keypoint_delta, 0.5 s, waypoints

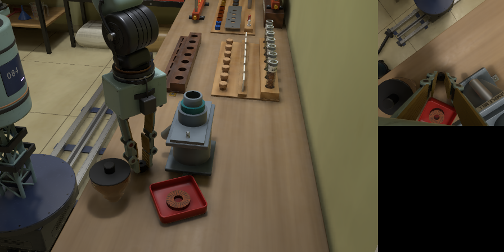R -114 604 717, 0 100 0, 79 0 62, 25. Camera 637, 1 57 82, 100 -1 0

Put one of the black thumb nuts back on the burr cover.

R549361490525500509474500491
